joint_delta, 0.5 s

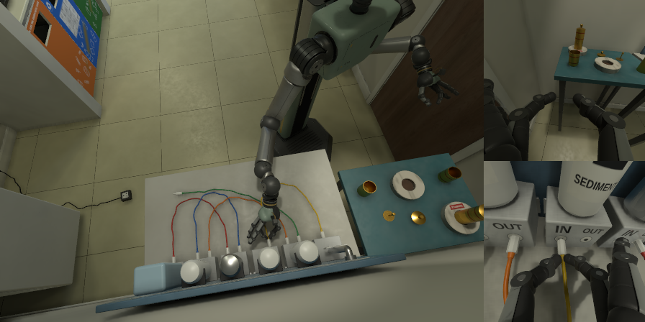R joints -1 25 44 94 -32 -52 107, 511 -706 51, 62 -47 -63, -41 -88 25, 2, tips 0 -13 145, 23 84 143, 0 6 146, -23 78 145. L joints -25 5 47 137 -68 -14 129, 433 317 131, 89 -31 -34, -34 -94 -2, 26, tips 0 23 145, 23 -102 129, 0 -21 147, -23 -100 132. Torso joints 752. Base. Camera 577 -814 1138, -36 17 -92, 53 84 -5

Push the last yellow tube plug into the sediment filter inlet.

R533523463444539516479498t500513495i500506496m500481491r500503498 L503500496499500494500500i500500500m500500500r500497497 B500500499
